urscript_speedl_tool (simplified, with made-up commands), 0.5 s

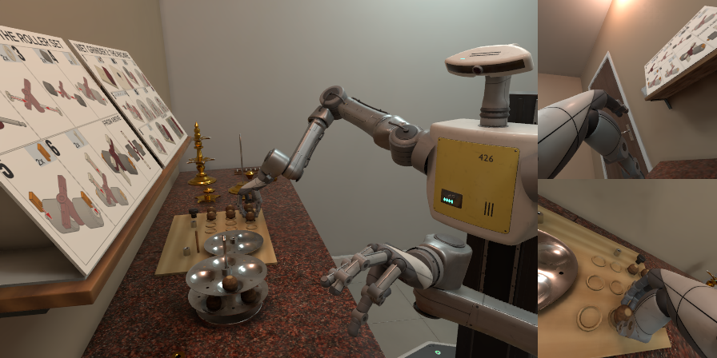R -96 515 1353, 0 100 0, -94 0 34, 28, tips 15 29 134, 25 72 135, 7 73 136, -11 44 65. L 89 321 465, -76 46 -45, 27 87 42, 104, tips 9 10 133, 25 -111 135, 7 -113 136, -11 -44 71. Base. Camera 558, -1 27 96, 100 5 0

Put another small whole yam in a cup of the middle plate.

right: speedl(in_tool([0.134, -0.035, -0.097, 0.00, 0.00, -0.21]), a=5)
right: rq_move(224)
right: set_thumb([0.000, 0.004, -0.003])
right: set_index([0.001, -0.003, -0.001])
right: set_middle([0.000, -0.002, -0.002])
right: set_ring([0.000, 0.003, -0.006])
left: speedl(in_tool([0.000, 0.000, 0.000, 0.00, 0.00, 0.00]), a=5)
left: rq_move(0)
left: set_thumb([0.000, 0.000, 0.000])
left: set_index([0.000, 0.000, 0.000])
left: set_middle([0.000, 0.000, 0.000])
left: set_ring([0.000, 0.000, 0.000])
set_base([0.000, 0.000, 0.000])
